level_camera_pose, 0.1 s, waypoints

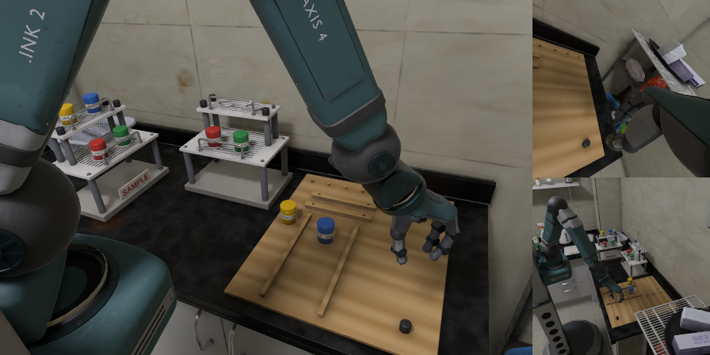R 204 415 420, 0 100 0, 96 0 27, 34, tips 15 22 124, 23 71 126, 6 71 126. Base. Camera 601, -3 53 84, 100 6 0
R551604355500600500596500527034t500500500i500500500m500500500 B500500500

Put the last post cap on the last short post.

R552624354500600500595500532035
